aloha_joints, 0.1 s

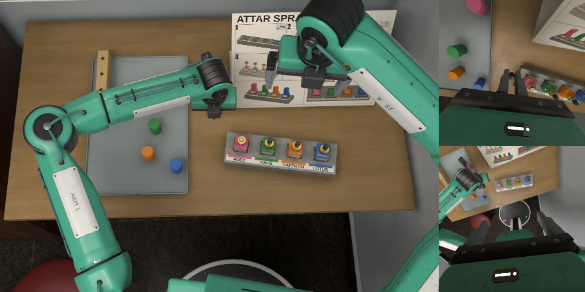R joints 143 15 -98 69 -42 112 -120, 489 -46 562, 0 1 -100, 0 -100 -1, 110. L joints 103 32 -103 98 100 -83 70, 596 129 125, 0 1 -100, 12 -99 -1, 13. Torso joints 523. Base. Camera 101 60 1344, 32 3 -95, 11 -99 0
[1.800, 0.563, -1.794, 1.703, 1.747, -1.455, 1.229, 0.12, 2.504, 0.259, -1.718, 1.207, -0.737, 1.957, -2.087, 1.00, 0.523, 0.000, 0.000, 0.000]

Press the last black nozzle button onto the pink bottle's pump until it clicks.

[1.784, 0.500, -1.763, 1.746, 1.748, -1.455, 1.007, 0.00, 2.504, 0.260, -1.719, 1.211, -0.738, 1.954, -2.086, 1.00, 0.524, 0.000, 0.000, 0.000]
